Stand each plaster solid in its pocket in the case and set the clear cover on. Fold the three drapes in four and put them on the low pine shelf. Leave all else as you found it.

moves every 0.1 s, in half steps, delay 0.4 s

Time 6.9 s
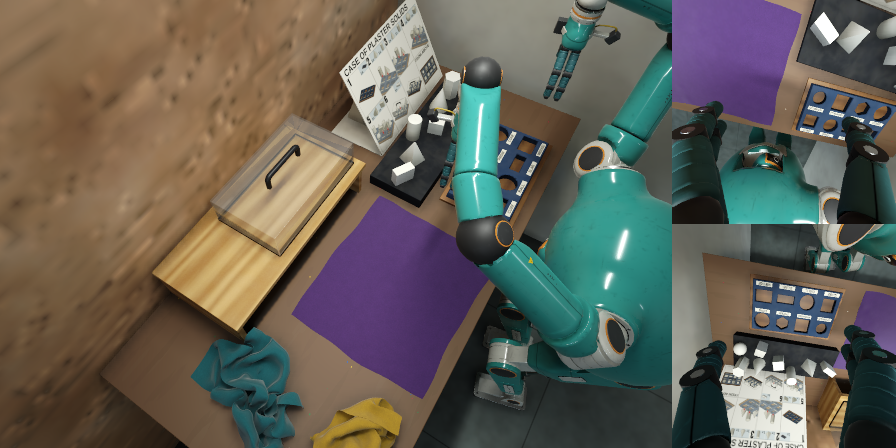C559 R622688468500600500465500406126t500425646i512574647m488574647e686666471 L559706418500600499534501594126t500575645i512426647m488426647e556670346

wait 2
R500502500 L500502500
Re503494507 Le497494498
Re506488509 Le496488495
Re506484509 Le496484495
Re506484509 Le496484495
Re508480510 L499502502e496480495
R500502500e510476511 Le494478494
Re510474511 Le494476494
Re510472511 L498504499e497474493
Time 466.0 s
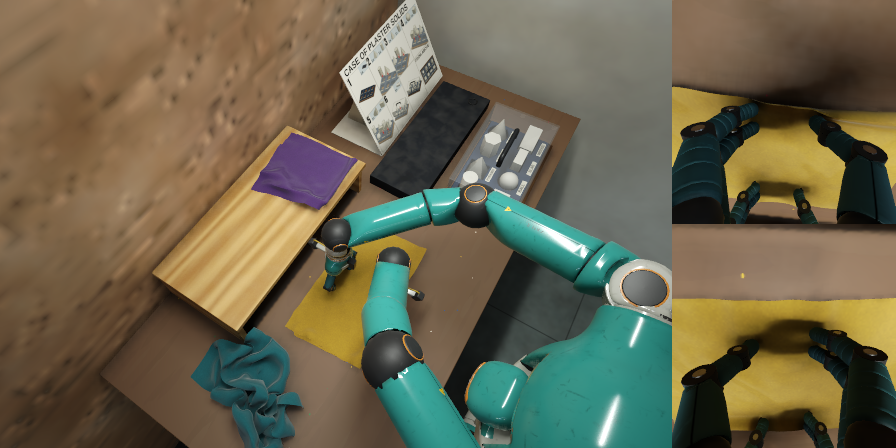C559 R492775378501600505548496587055t500463646i512536646m488535647e564698380 L522775358500600504453503412055t500537645i512464647m488464646e515674294

Lt500501501
Rm500501500 Lt500501501
Rt500499501
hold
hold
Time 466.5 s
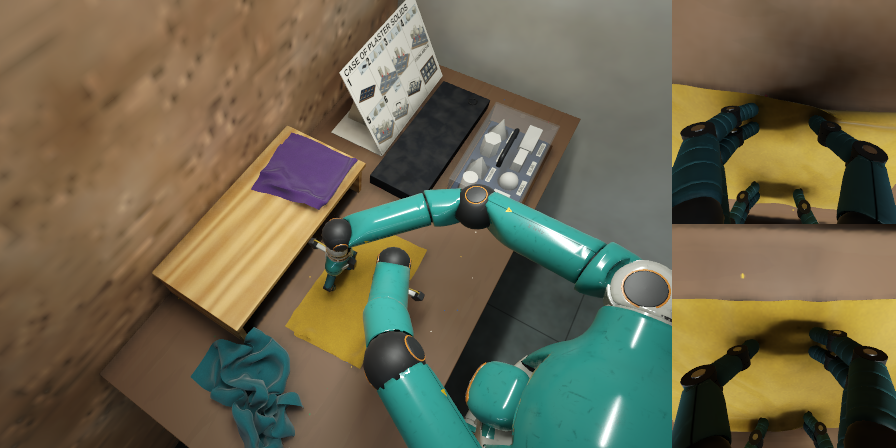C559 R492775378500600504548496587055t500463645i512536646m488536647e564698380 L522776358500600503453503412055t500536645i512464647m488464646e516674294

hold
R501508502499500498500t500498501 L500508500498500501500
R501508502498500497500 L500506500497500502500t500502502
Lt500502501
L500508500
hold
L499508498i500499500
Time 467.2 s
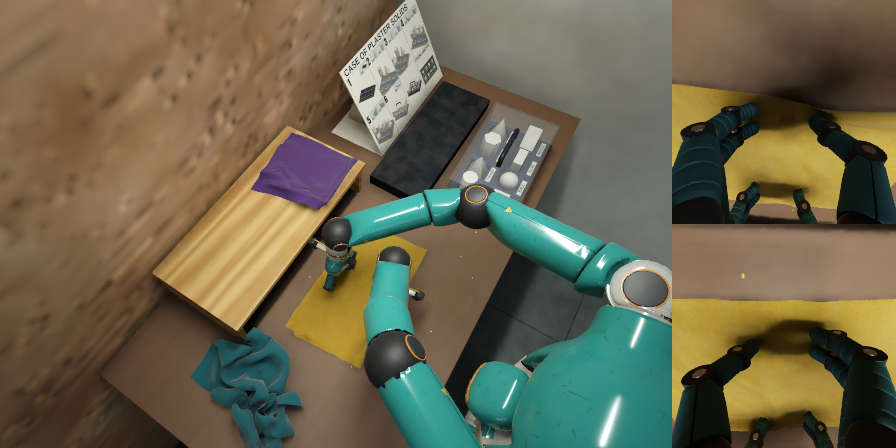C559 R492775378500600503548497588055t500464645i512536646m488536646e564698380 L522776358499600502453501412055t500536645i512464647m488464646e517675295

Rm500501501
hold
Rt500498500i500501500 Lt500501500
hold
Rt500505500i500495500m500495500 Lt500495499i500505500m500505500
Ri500495500
Rm500495500 Lt500495500
Rt500505500i500495500m500495500 L499508498t500495500i500505500m500504500
Rt500505500i500495500m500495500 L499510498m500505500
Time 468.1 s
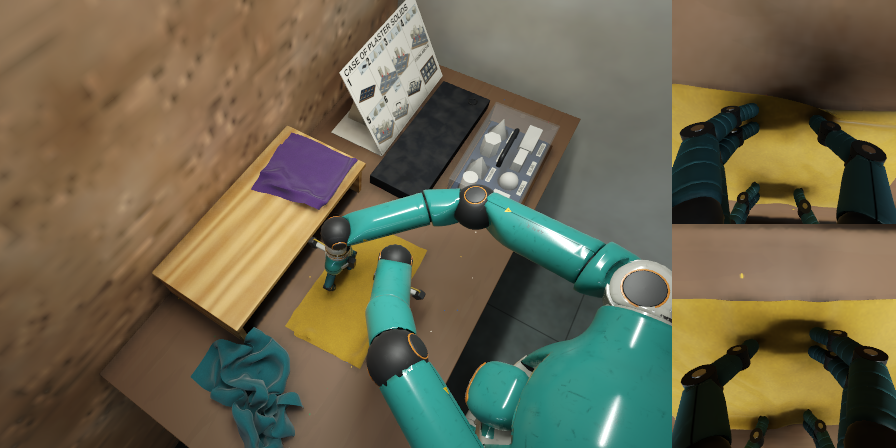C559 R492775378501600503548497587056t500463646i512536646m488535647e564698380 L522776358498600501453500412056t500537646i512465646m488464646e517675295

R501510502t500506500i500495500m500495500 Lt500495500i500505500
Rt500506500i500495500m500495500 Lm500504500
Rt500506500i500495500m500495500 Lt500495500i500504500m500504500
Rt500506500i500495500m500495500 Li500504500m500504500
R503512501t500506499i500495500m500495500 L502508499t500496500i500504500m500504500
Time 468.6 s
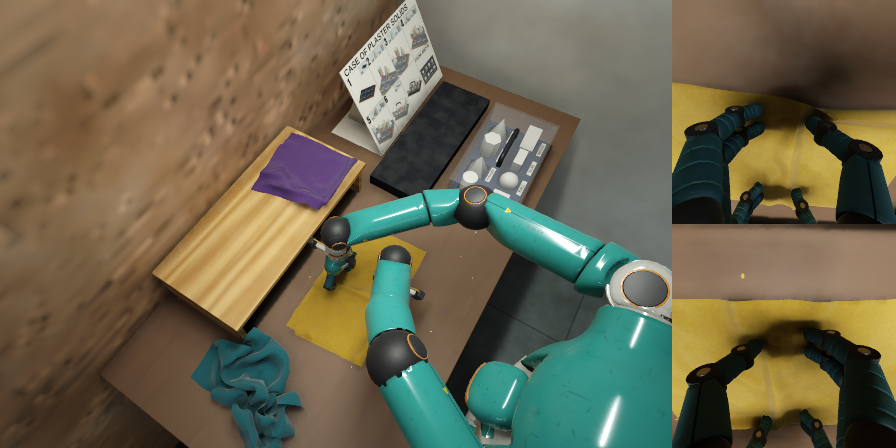C559 R492775378501600503548497588044t500468646i512529647m488530647e563698380 L522776358498600502453501412044t500532645i512469646m488471646e517675295

Rt500506499i500495500m500495500 Lt500496500i500504500m500504500
R504510502t500506499i500495500m500495500 Lt500496500i500504500m500504500
Rt500505500i500495500m500495500 L500510500t500496500m500504500
Rt500504500i500495500m500496500 Lt500496500i500504500m500504500
Rt500504500i500495500m500496500 Lt500496500m500504500
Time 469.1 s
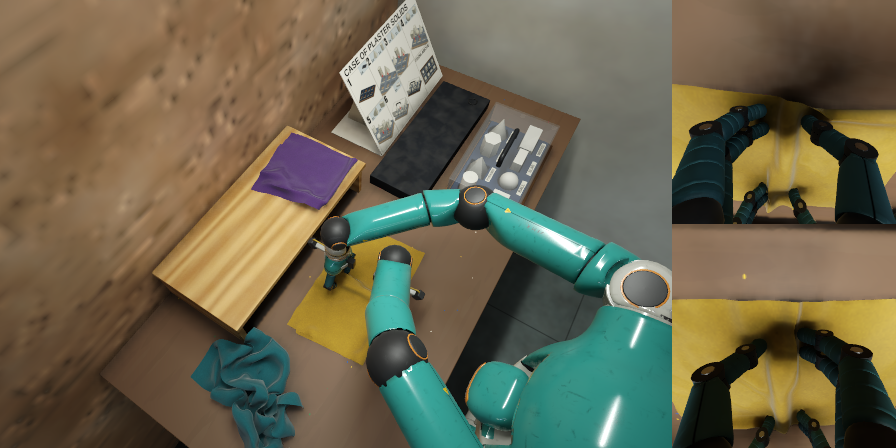C559 R492775378501600503548497588033t500473646i512522647m488524646e563698380 L522776358498600501453501412035t500527645i512474646m488476646e517675295

Rt500505500i500495500m500496500 L502508499t500496501i500503501m500504501
R501510502t500505500i500495500m500496500 Lt500496501i500503501m500504501
R501512502t500505500i500495500m500496500 Lt500496500i500504500m500505500
Rt500505500i500495500m500496500 L501510497t500495500i500505500m500506500
Rt500505500i500495500m500496500 Lt500494500i500505500m500506500
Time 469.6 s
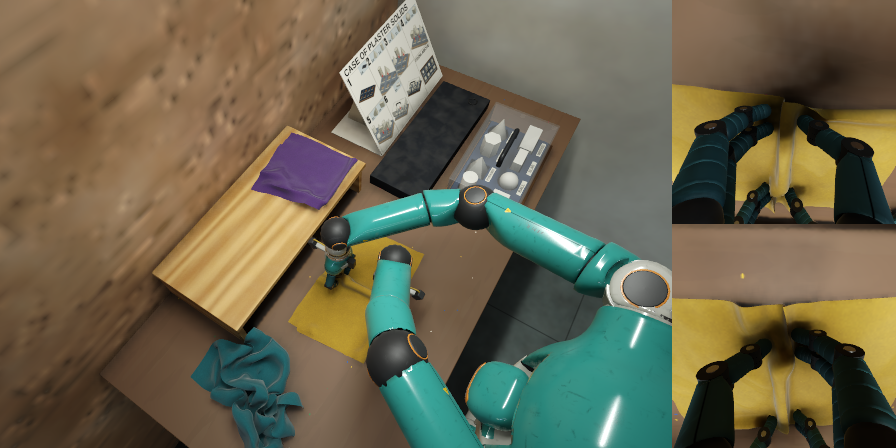C559 R492775378501600503548497587022t500478645i512515646m488519646e563698380 L522776358498600501453500412026t500523645i512478646m488481646e517675295

R504510502t500506500i500495500m500496500 Lm500506500
Rt500506499i500494499m500495500 L500510500t500495500i500505500m500506500
R502512503t500507499i500494499m500495500 Lt500494500i500505500m500506500
Ri500494499m500495500 Li500505500m500506499
Rt500506500i500495500m500495500 Lt500499499i500505500m500507499
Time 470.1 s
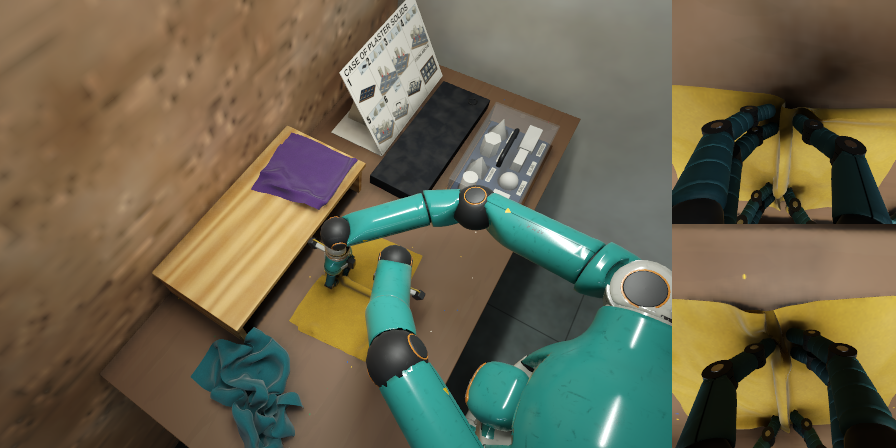C559 R492775378501600503548497588013t500482646i512510647m488514646e563698380 L522776358498600502453501412014t500517646i512483646m488488647e517675295

R503510501t500506500i500495500m500495500 L501510497t500500499i500505500m500506499
Rt500502499i500494500m500495500 Li500505500m500506500
Ri500498499m500494500 Li500505500
Rm500493499 Lt500499500i500505500
Rt500508497i500494498m500496498 Lt500499500i500505500
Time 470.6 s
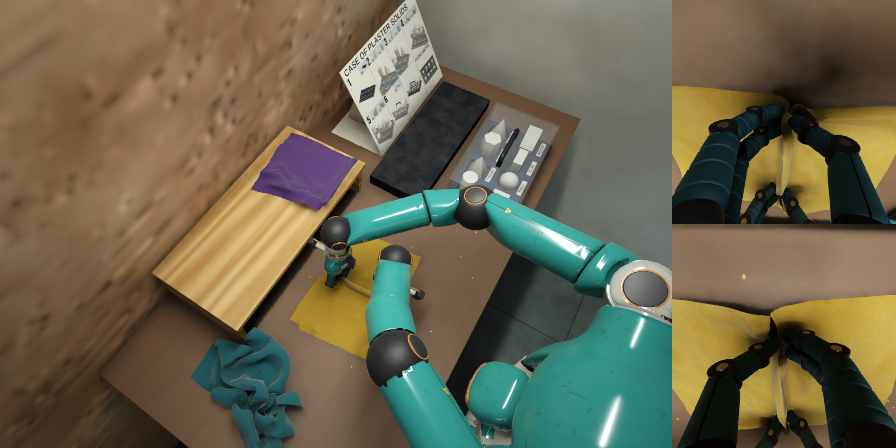C559 R492775378501600503548497588004t500486647i512505647m488508647e563698380 L522776358498600502453501412005t500514646i512489646m488494647e517675295

R502510499t500518492i500487494m500490494 Li500501500m500502499
Rt500526487i500480490m500484491 Lt500489496i500507497m500509496
Rt500528485i500479488m500482489 Lt500479490i500514493m500516491
Rm500482490 L501508497t500474486i500519490m500521488
R501510502
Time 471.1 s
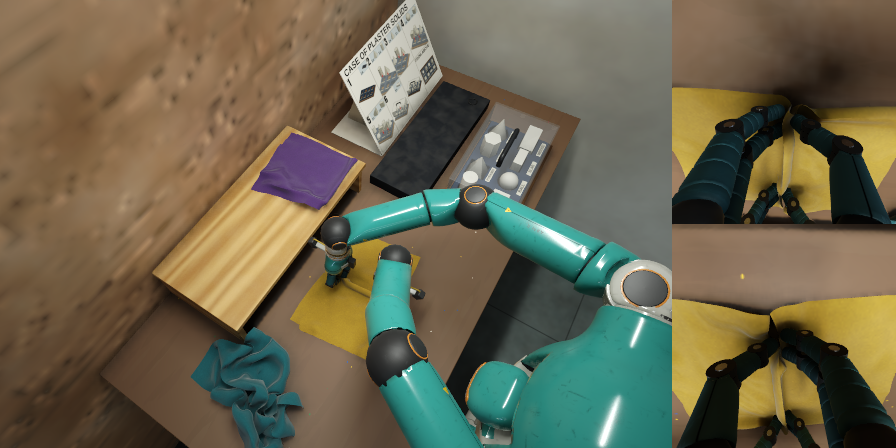C559 R492775378501600503548497587002t500485646i512503647m488504647e564698380 L522776358499600502453501412003t500516646i512493647m488498647e517675295

Ri500480489 L501508497
L501510497
hold
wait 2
R501512502 L501512497
hold
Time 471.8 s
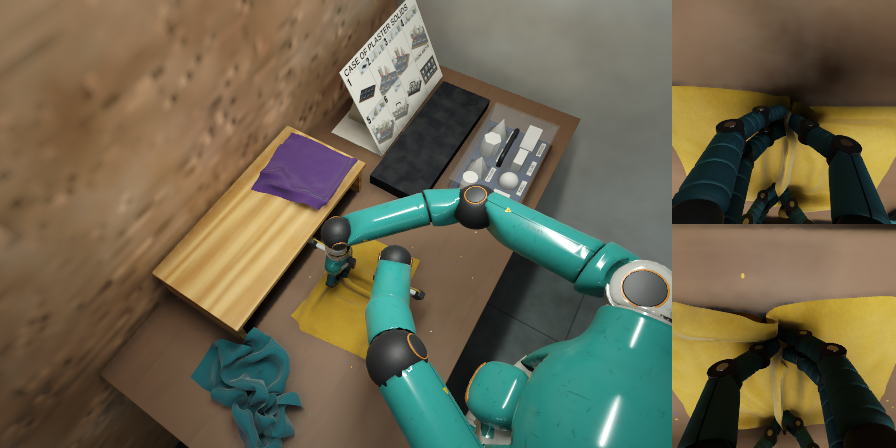C559 R492775378501600503548497588000t500487646i512502647m488504646e564698380 L522776358498600502453501412000t500513645i512495645m488499646e517675295

hold
L501510497
hold
R501510502
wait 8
R501508502 L501508497
R501496502 L501498497
R501480502500500500500 L502482499499502498500
R501458502499500503500 L500458500499502498500
R502442499498500504500 L502442499
R503440498 L503440498i500513493
R503442498498500501500 L503440498498502501500
R502440499499500503500 L502438499499502503500
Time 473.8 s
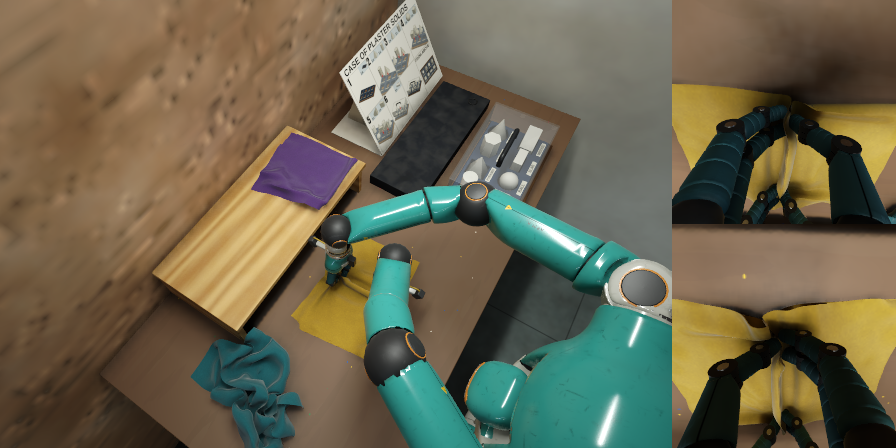C559 R492771378500600503548497588000t500488645i512502646m488503645e564697381 L522773358499600501452501412000t500512644i512498644m488500646e516673295

R502440499502500503500 L502440499502500503500
R503440501503500505500t500525486 L502440499502500503500
R502442499503502505500 L502440499502500503500
R502440499502502503500 L502438499502500503500
R503440501502500503500 L501440497500502504500
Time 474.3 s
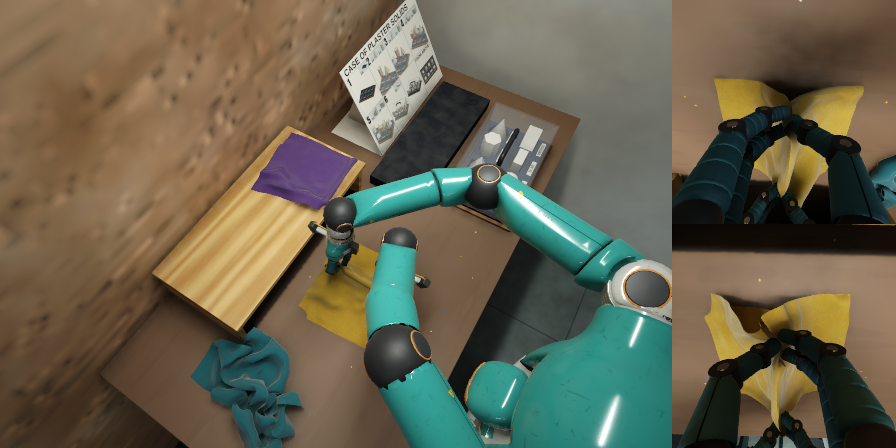C559 R493754378497600502548499588000t500488645i512502646m488503645e567688386 L522755358497600502451500413000t500512644i512499644m488500646e516661292

R504444500502504503500 L496446493502504506500
R506452501502510506500 L492454488502508506500
R506464501500518507500 L488464484500518507500
R506476501498528508500 L485472484498528508500
R506482501498532508500 L481478481498532508500
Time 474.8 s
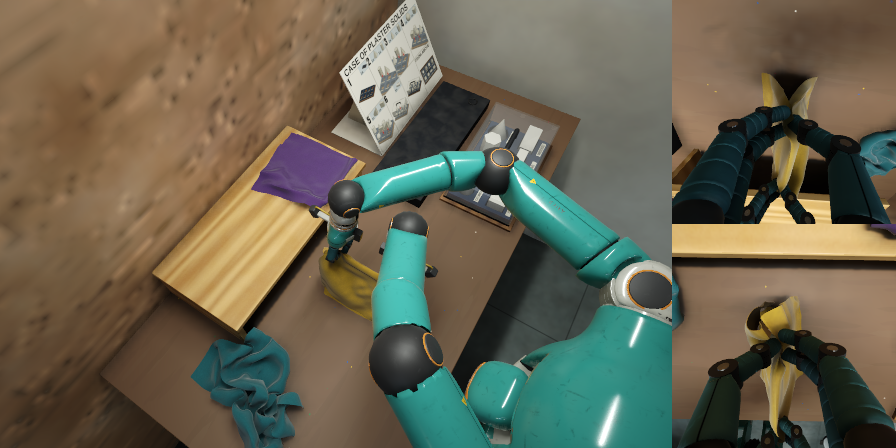C559 R493737378492600505549499587000t500488645i512502646m488503645e570679388 L522738357493600504451500413000t500512644i512499644m488500646e517648288

R506480501498532508500 L477480479499534510500
R507480500496532509500 L478480476499534510500
R508480502496532509500 L478480476496532509500m500519489
R508482502498532508500 L479480478496532509500
R507482500498532508500 L477480479499532510500
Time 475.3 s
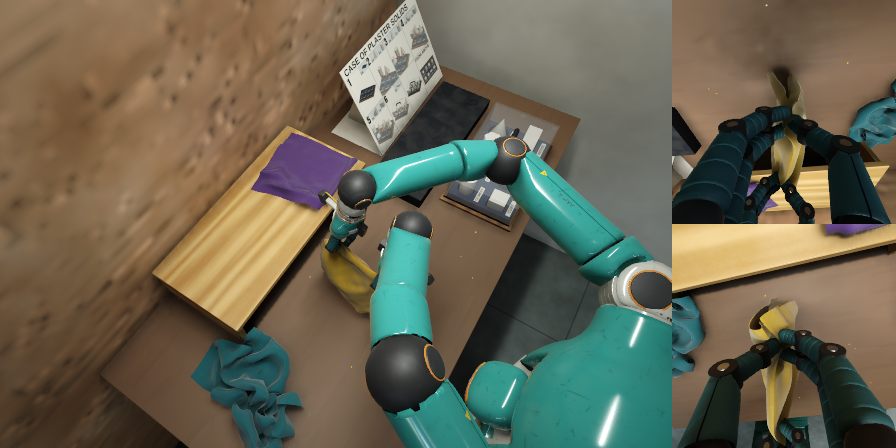C559 R495728378486599508568504574000t500488645i512502646m488502645e574674391 L518729353486599506433496426000t500512644i512499644m488500646e516639282

R506482498498532508500 L476480477499532510500
R505482497496532509500 L476482477499532510500
R504484495496532509500 L474484481496530509500
R504484495496532509500 L470484483495530510500
R505486492495530510500 L469486484496532512500
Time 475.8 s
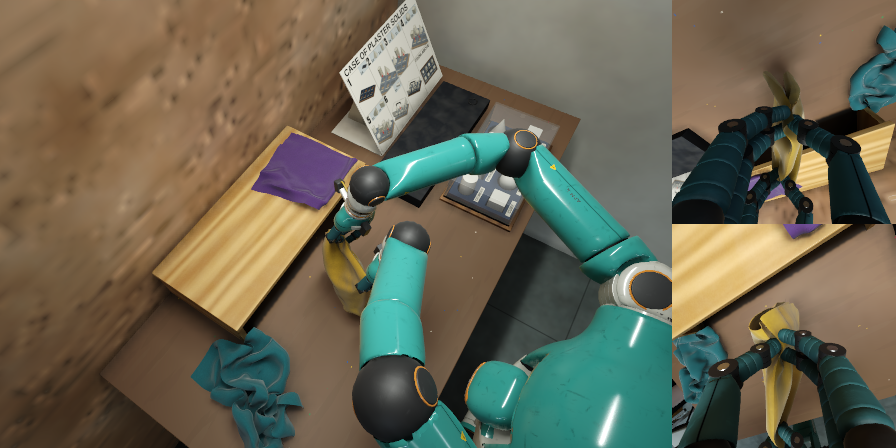C559 R497722378480597511586512549000t500488645i512502646m488502645e579672393 L511723347480597511414487451000t500512644i512499644m488500646e512633275

R504486491494530513500 L467488486494530513500
R502488489493530512500 L465488489493530514500
R502490489491530513500 L463488490493530514500
R502488489491532513500 L461490492494530513500
R501488487493532512500 L463490490494530513500
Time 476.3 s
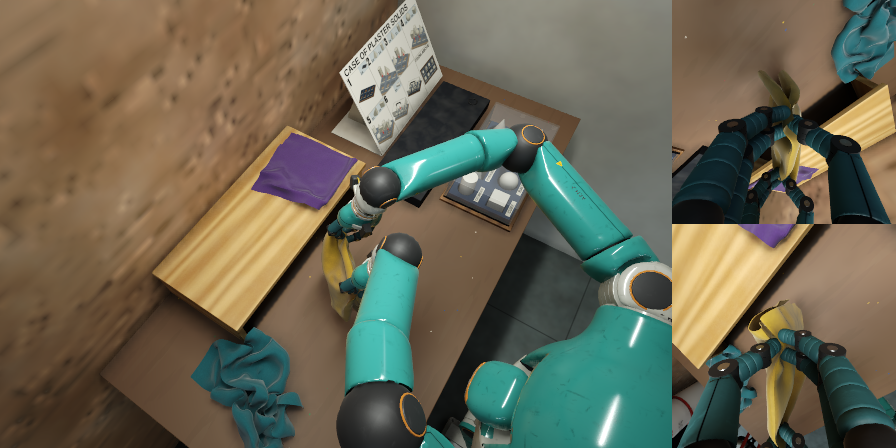C559 R498718377474595515595522521000t500488645i512502646m488502645e581670395 L503719342474595515405477480000t500512644i512499644m488500646e508630267

R500490486493530512500 L463490490494530513500
R500490486493530512500 L463490490493530512500
R501490487493530512500 L462490489491530513500
R502490485491530513500e502490499 L463488490493530514500
R502490485493530514500 L463488490494530513500
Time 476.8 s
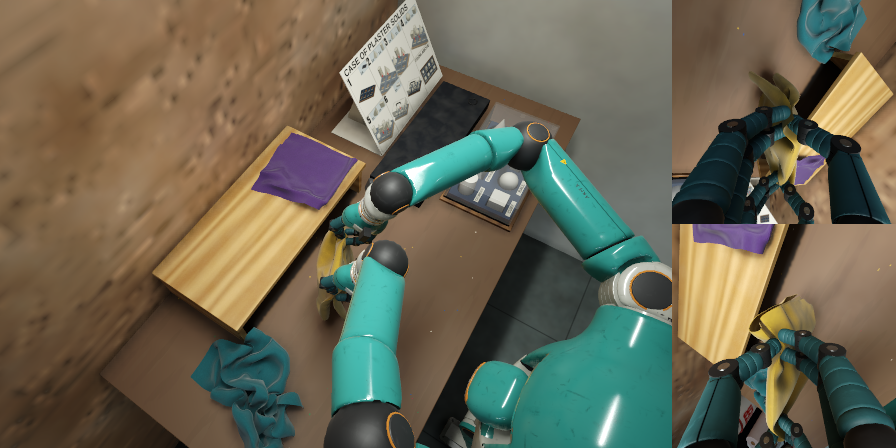C559 R498714373468593518593534491000t500489645i512502646m488502645e583669395 L493715339466593517407464509000t500512644i512499644m488500646e505629262

R501490487493528512500 L463490490494530513500
R501492490494524509500 L469494492495524510500
R500494493497518507500 L480494494497516507500
R500498496498510504500 L491496496498508504500
R502500499
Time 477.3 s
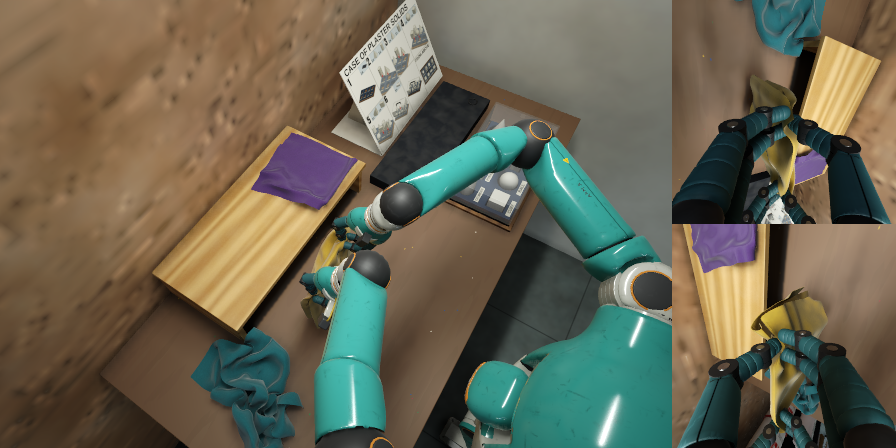C559 R498711370462590522582544463000t500489645i512502646m488502645e583667395 L482712336461589522419455538000t500512644i512499644m488500646e501629255

hold
hold
hold
hold
hold
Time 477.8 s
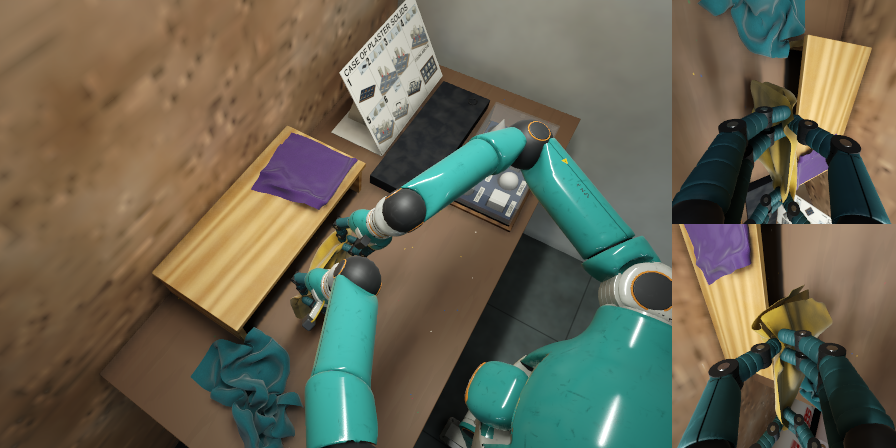C559 R498710368460589524575547452000t500489645i512502646m488502645e582667395 L479711336460588524426453547000t500512644i512499644m488500646e499630252

hold
hold
hold
hold
hold
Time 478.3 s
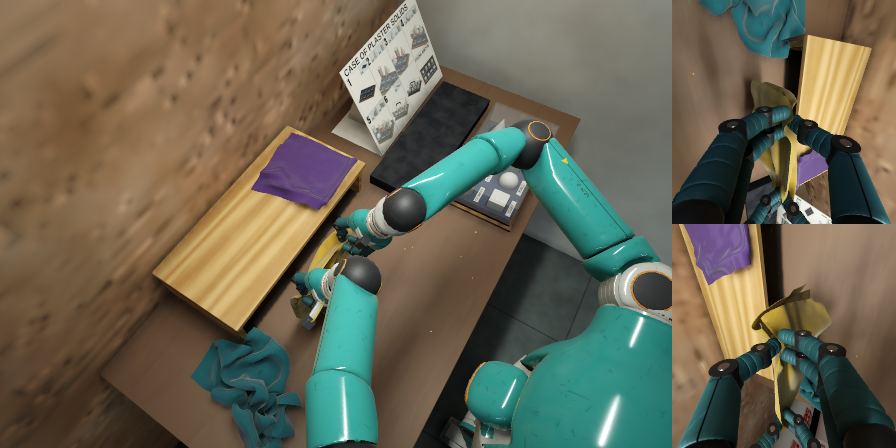C559 R498710368460589524575546453000t500489645i512502646m488502645e582667395 L479711336459588524425453547000t500512644i512499644m488500646e499630252

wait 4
B505500500
B517500500
B530500501
L489506505 B537500501
B532500501
B517500501
hold
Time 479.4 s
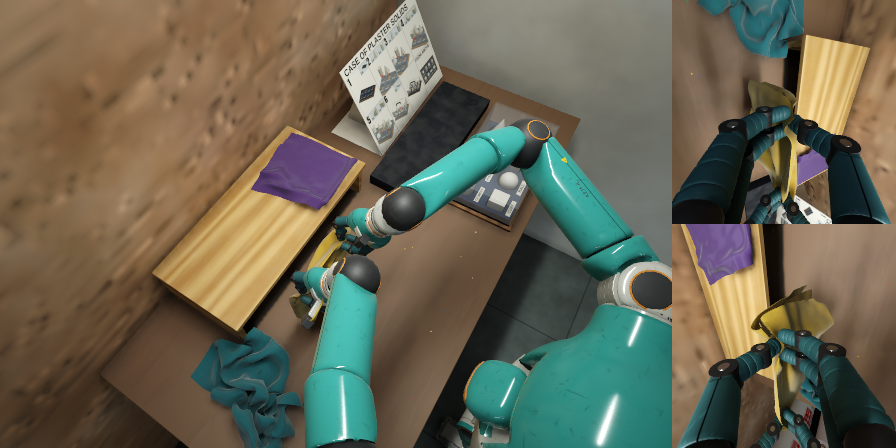C559 R497709369460588525575547453000t500489645i512502646m488502645e580667396 L477710337459588524426452547000t500512644i512499644m488500646e497630254

hold
hold
hold
hold
hold
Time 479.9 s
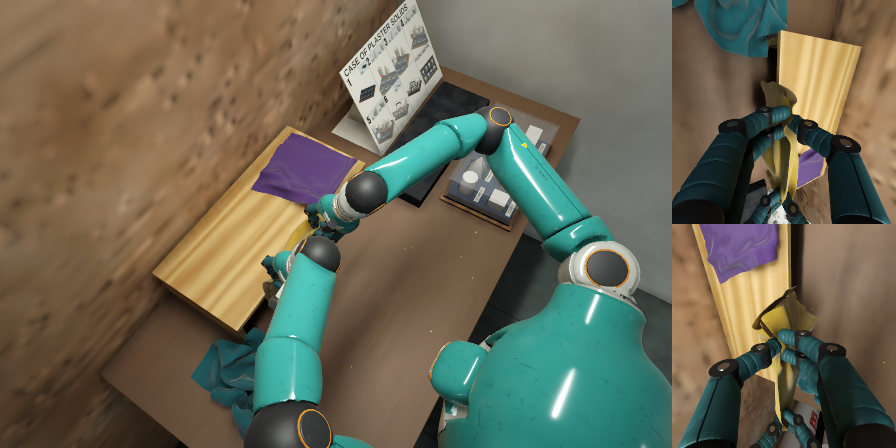C559 R483711377461589524575546453000t500489645i512502646m488502645e568667403 L464712344460588524425453547000t500512644i512499644m488500646e486630261

hold
hold
hold
hold
hold
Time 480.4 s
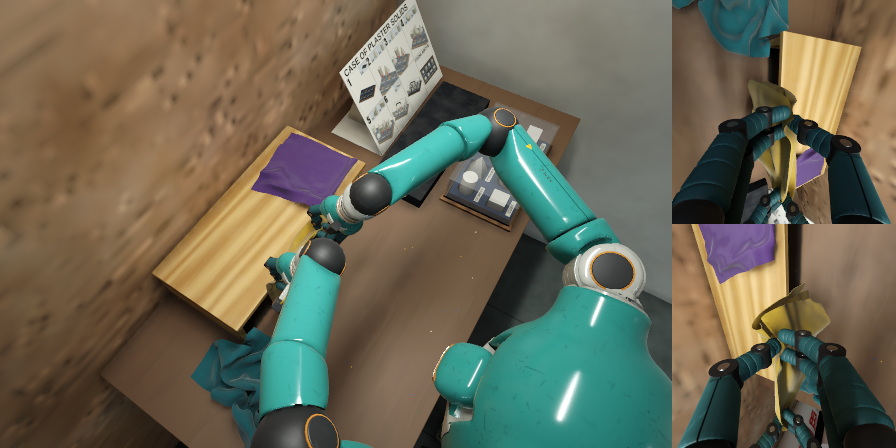C559 R484710376460589524575546453000t500489645i512502646m488502645e569667403 L465712343460588524425453547000t500512644i512499644m488500646e486630260

L502498499
hold
hold
hold
hold
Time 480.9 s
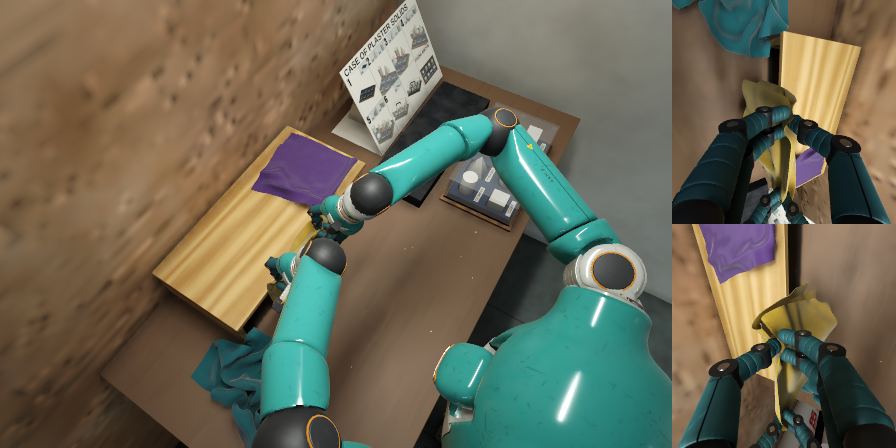C559 R485710376460589524575546453000t500489645i512502646m488502645e569667403 L465711343459588524425453547000t500512644i512499644m488500646e486630260

hold
hold
R498498501 L498498501
R490492504502500503500 L489492505502500503500
R481482507504500507500 L479482508504500507500
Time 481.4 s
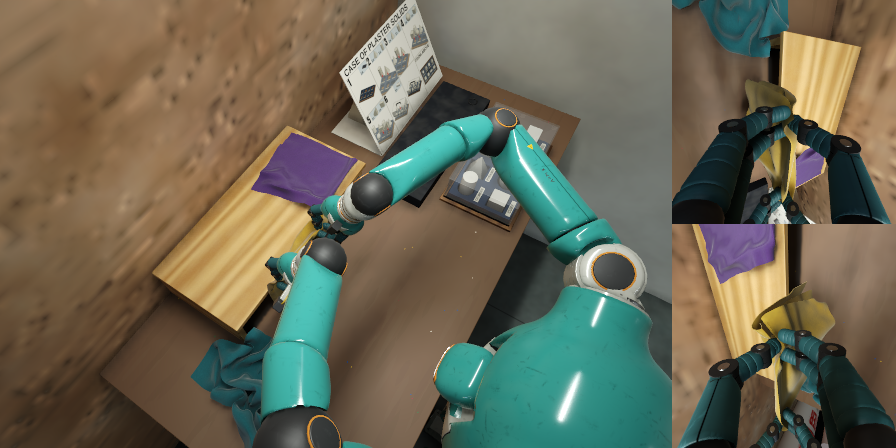C559 R485710376460589524575546453000t500489645i512502646m488502645e569667403 L465711343459588524425453547000t500512644i512499644m488500646e486630260

R467472511506500510500 L468472513506500510500
R457464515509500514500 L459464517510500512500
R454462517510500515500 L452460518511500514500
R454462517510500515500 L453460520510500515500
R452464518511500517500 L453466520510500515500
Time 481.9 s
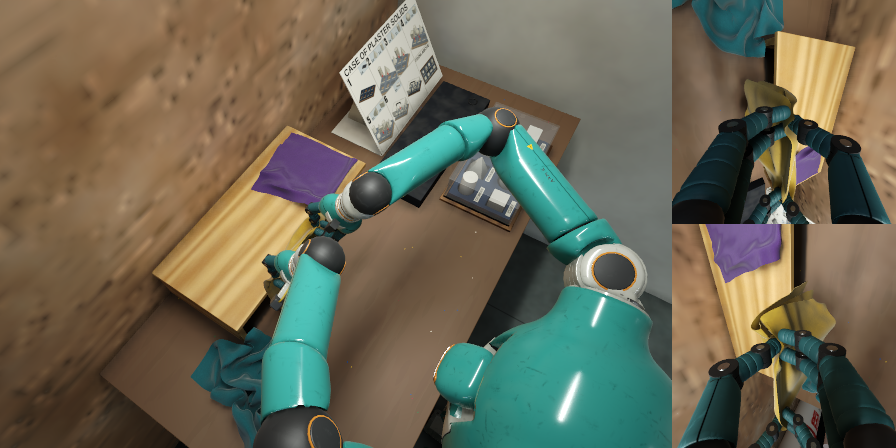C559 R483708377458587526574549454000t500489645i512502646m488502645e568667403 L463709345457587525427450546000t500512644i512499644m488500646e486630260

R449470520511500517500 L450470522511500514500
R447478522510500515500 L446478523510500515500
R446484523510500515500 L444484524511500517500e500508514
R444490524511500517500 L442492525511500517500e498512515
R442494525509500518500 L443496526510500515500e494520516
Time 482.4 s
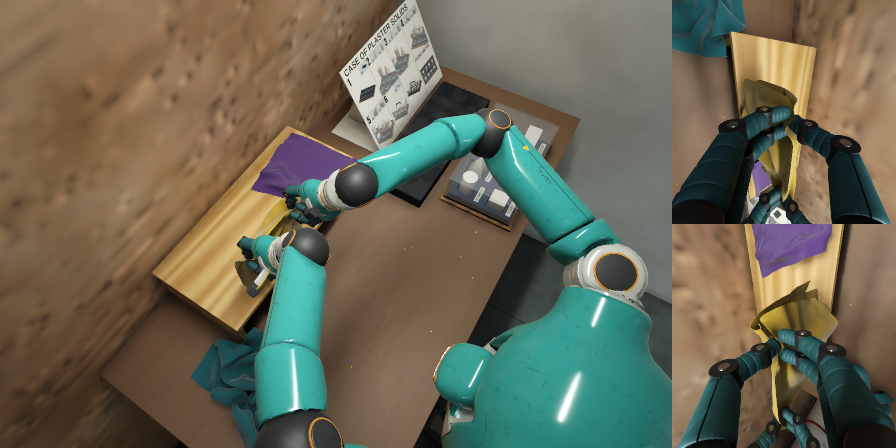C559 R470698382447578533566562459000t500489645i512502646m488502645e564664399 L451699350447578533434437541000t500512644i512499644m488500646e487629260

R441498523508500516500 L442500525510500515500e494522520
R442500525510500515500 L442498525510500515500
R443504526510500515500 L442502525510500515500
R442502525508500516500 L442500528510500515500
R442504528507500515500 L443502529509500514500
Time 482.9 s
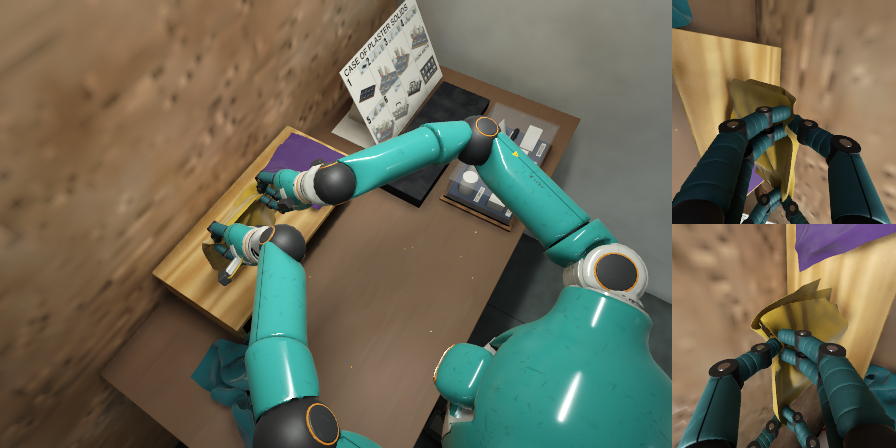C559 R454694389436566540556575465000t500489645i512502646m488502645e558666396 L435695357436566539444425535000t500512644i512499644m488500646e485633263

R443506529508500512500 L443504529508500512500
R444506531506500510500 L443506529506500510500
R444506531505500508500 L444506531505500508500
R444508531505500508500 L446508530505500508500
R446508530505500508500 L447508529505500508500
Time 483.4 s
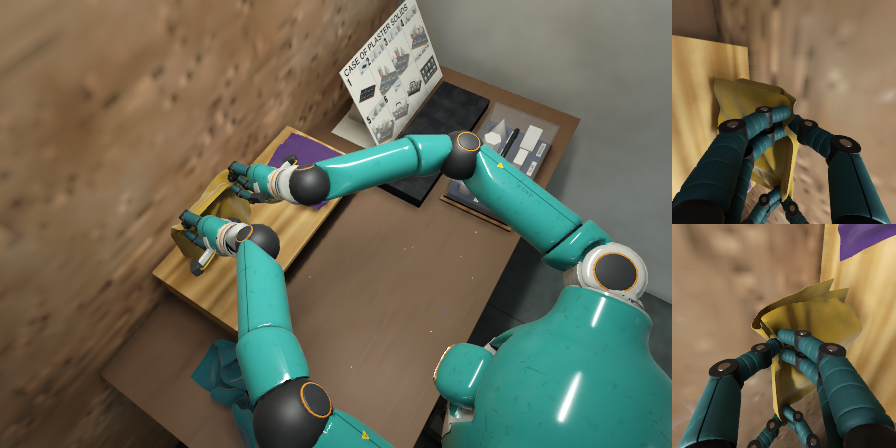C559 R438694396428554545545584471000t500489645i512502646m488501645e551671390 L419695365428553545455415529000t500512644i512499644m488500646e483642270

R457506525504500510500 L456506523505500508500
R470504517503500508500 L469504518
R485502510 L485500510502500503500
L495500503
hold
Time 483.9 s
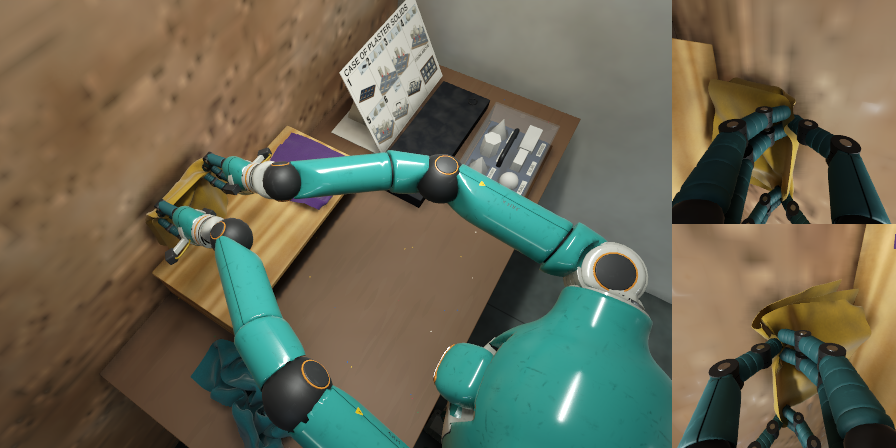C559 R422696405425546547539589476000t500489645i512502646m488501645e541675379 L403697373424545547462411524000t500512644i512499644m488500646e483657280

hold
hold
hold
hold
hold
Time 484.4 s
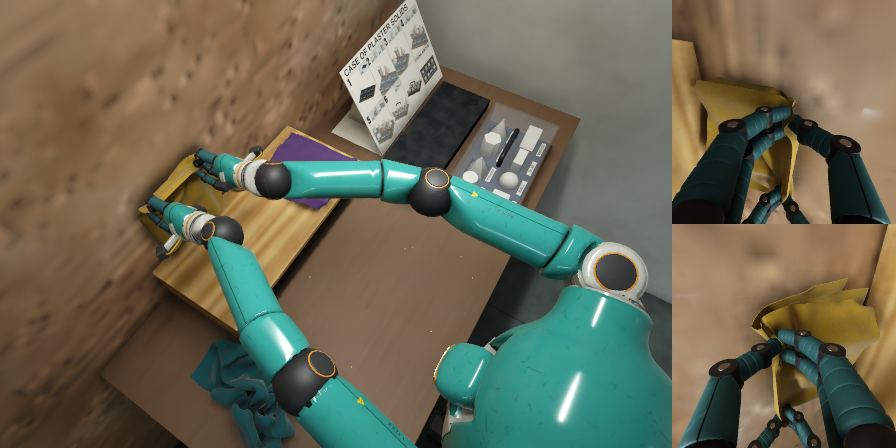C559 R418696407423542548536591477000t500489645i512502646m488501645e538676374 L399697376423542548464409523000t500511644i512499644m488500646e484664285

hold
hold
hold
hold
hold
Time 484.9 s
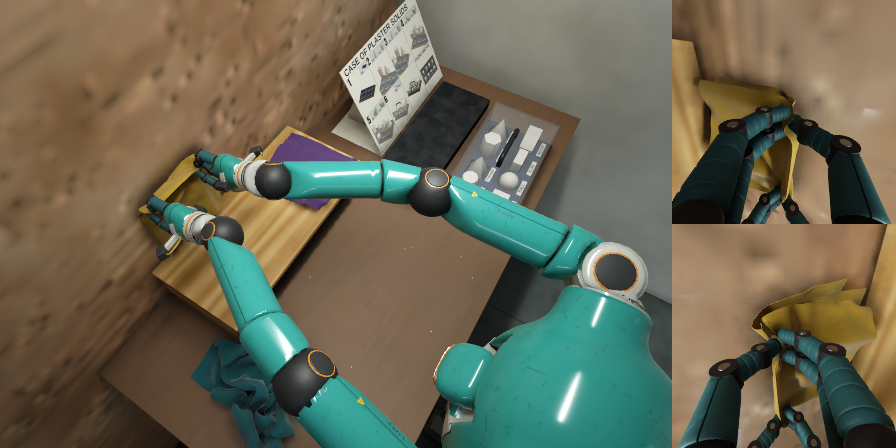C559 R418696407423542548536591477000t500489645i512502646m488501645e538676374 L399697376423542548464409523000t500512644i512499644m488500646e484664285

hold
hold
hold
hold
hold
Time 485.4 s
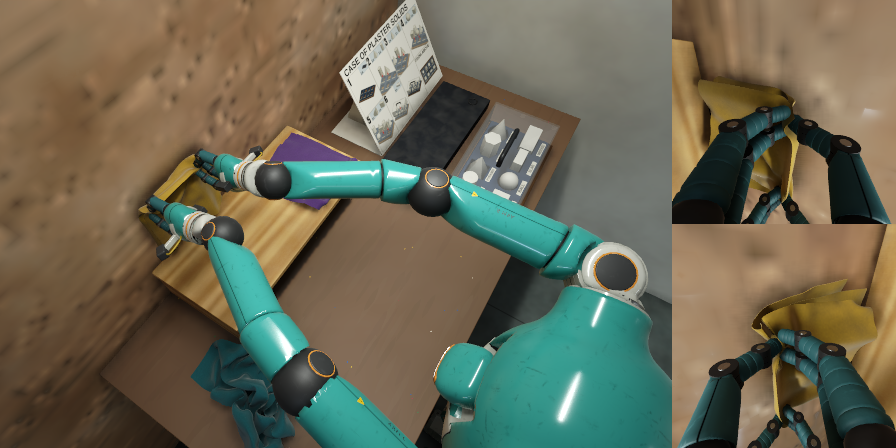C559 R418696407423542548536591477000t500489645i512502646m488501645e538676374 L399697376423542548464409523000t500512644i512499644m488500646e484664285

hold
hold
R500502500 L500502500
R503508498 L503508498
R507518496499502498500 L507518496501500497500
